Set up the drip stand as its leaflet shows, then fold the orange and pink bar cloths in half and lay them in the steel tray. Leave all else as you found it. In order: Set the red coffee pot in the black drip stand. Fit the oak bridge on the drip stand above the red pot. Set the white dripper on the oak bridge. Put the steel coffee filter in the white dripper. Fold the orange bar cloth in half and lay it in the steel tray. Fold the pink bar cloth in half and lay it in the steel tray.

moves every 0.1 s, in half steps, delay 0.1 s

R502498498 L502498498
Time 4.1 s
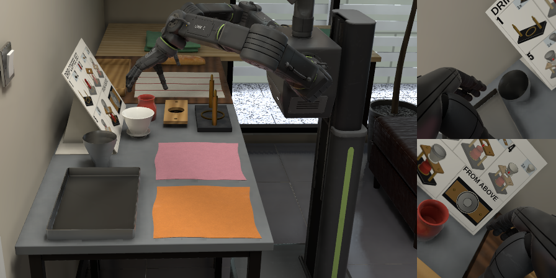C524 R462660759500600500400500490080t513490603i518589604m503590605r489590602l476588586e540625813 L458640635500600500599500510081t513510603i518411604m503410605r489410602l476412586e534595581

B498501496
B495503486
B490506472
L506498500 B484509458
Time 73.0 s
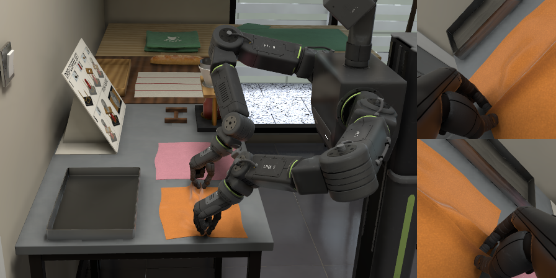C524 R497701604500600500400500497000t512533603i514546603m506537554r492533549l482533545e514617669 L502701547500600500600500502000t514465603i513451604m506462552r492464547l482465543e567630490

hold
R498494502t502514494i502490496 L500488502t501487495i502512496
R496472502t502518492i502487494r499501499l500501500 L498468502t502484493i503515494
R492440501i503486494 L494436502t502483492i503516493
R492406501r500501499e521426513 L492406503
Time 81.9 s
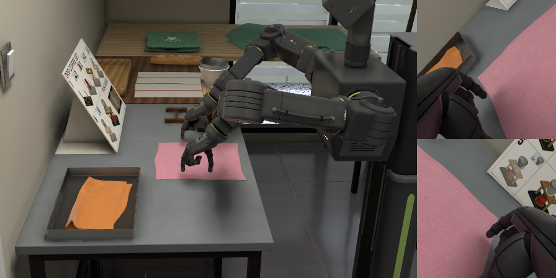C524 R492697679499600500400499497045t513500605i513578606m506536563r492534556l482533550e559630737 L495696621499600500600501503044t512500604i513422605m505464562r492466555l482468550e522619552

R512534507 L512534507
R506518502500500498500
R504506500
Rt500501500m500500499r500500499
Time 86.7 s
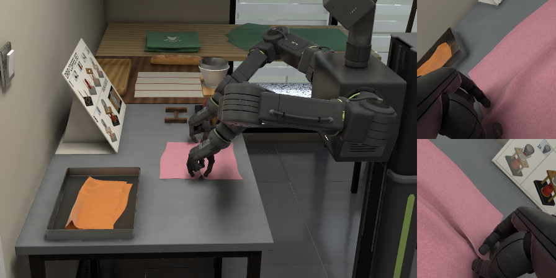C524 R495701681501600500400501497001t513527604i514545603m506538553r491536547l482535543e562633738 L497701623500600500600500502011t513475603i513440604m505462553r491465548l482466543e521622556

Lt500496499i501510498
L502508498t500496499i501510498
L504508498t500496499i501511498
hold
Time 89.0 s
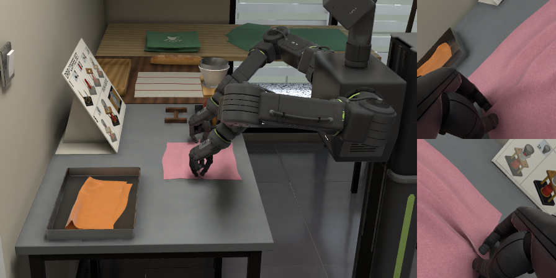C524 R495701681501600500400501497000t513529604i514545603m506538553r491536547l482535543e562633738 L497701623500600500600500502000t514465602i513451604m505463553r492464547l482465543e521622556

R490412495t502518493i503486494 L490408495t501486494e513438485
R487384487 L489382487i500516492e525404484
R480380465t502518492i503485493 L480378465500498500500i497515493e532400464
R470394436t502519492e438458472 L470390438i499516493e538418438
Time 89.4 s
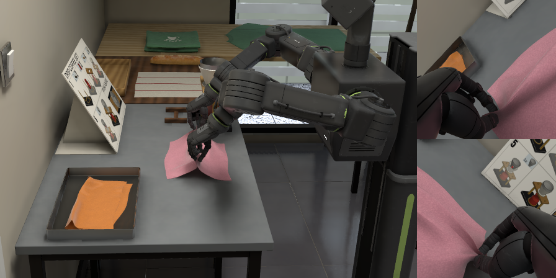C524 R492687680500600499400500498000t513532603i514545603m506538553r491536547l482535543e564630739 L495687622500600500600500502000t513465602i517454604m505463553r492464547l482465543e523614553

R460426405502498500500i503484493e405450451 L462422405t502486494i500517492
R454456383e386450432 L458454383t502485494i501517492
R455478371e381452416 L457480369500498500500
R455490365500498502500t502520491i503484492e384460402 L457490365e537520390
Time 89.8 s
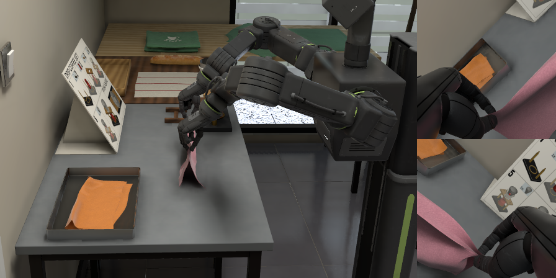C524 R485674661501600500400501497000t513532604i514544604m506538553r491536547l482535543e545620728 L487674603501600500600499503000t512465602i515454604m505463553r492464547l482465543e531603535

R455496365e393468395 L459494365498496500500t503484493i502518491
R455498365 L459496365
R455498365500498502500 L457498365i502518491
R453496365i503484492 L457498365498498502500
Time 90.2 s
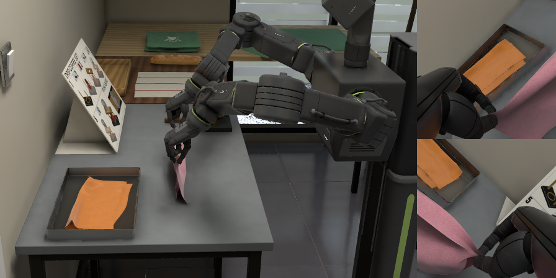C524 R478674642501600501400501496000t513532604i514544604m506538553r491536547l482535543e532616714 L481673583501600500600499505000t512465602i516454604m505463553r492464547l482465543e537606522

R455498367500496502500 L459496367500496502500e551522429
R456498375 L460496373e546518443
R465498395 L469496396
R473498422 L477498422
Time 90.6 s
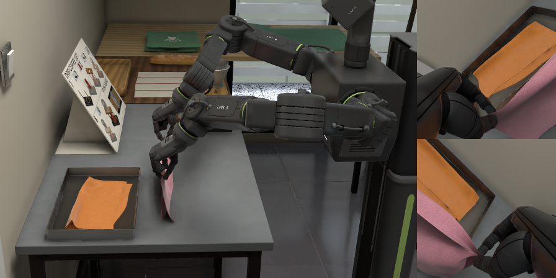C524 R470673619501600501400501494000t513532604i515544604m506538553r491536547l482535543e519615693 L474673561500600500600500506000t512465602i515454604m505463553r492464547l482465543e546610509

R485500455 L487498455
R493500482 L493498480
hold
hold
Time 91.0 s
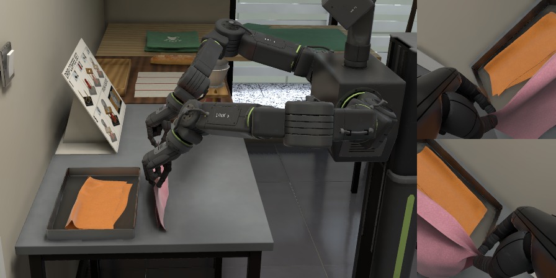C524 R467673611500600501400500494000t513532604i515544604m506538553r491536547l482535543e516615683 L471673553500600500600500506000t512465602i515454604m505463553r492464547l482465543e550611505

hold
hold
hold
R500500502
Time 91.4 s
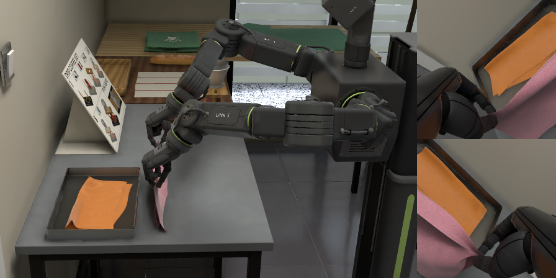C524 R467673611500600501400500494000t513532604i515544604m506538553r491536547l482535543e516615683 L471673553500600500600500507000t512465602i515454604m505463553r492464547l482465543e550611505

R498500502
hold
hold
hold
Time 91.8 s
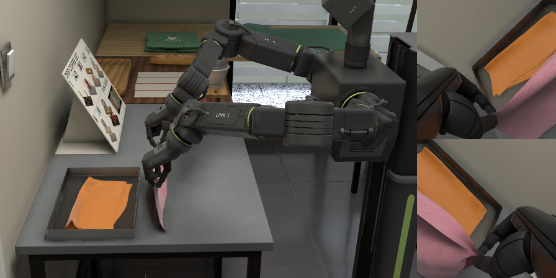C524 R467673611500600501400500494000t513532604i515544604m506538553r491536547l482535543e516615683 L471673553500600500600500507000t512465602i515454604m505463553r492464547l482465543e550611505

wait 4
R482504503500500502500 L480504501500500502500
R458508501498500504500 L456512499500500504500
R434516500497500508500 L432520497498500506500
R420522497497500510500 L418528496497500510500e453520539
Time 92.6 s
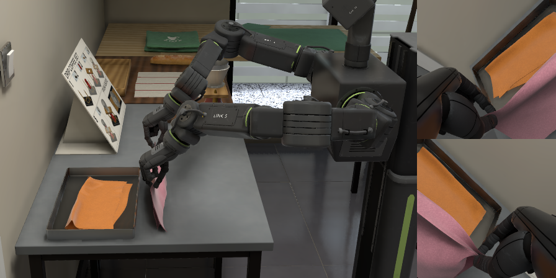C524 R462674611499600500400499494000t513532604i515544604m506538553r491536547l482535543e515617681 L466674553499600500600501507000t512465602i515454604m505463553r492464547l482465543e546613507

R414530498499500514500 L412534496499500514500e451524543
R414536496499500516500 L410540496499500518500
R414542498499500520500 L412544496499500520500
R414544496499500522500 L414546496498500524500
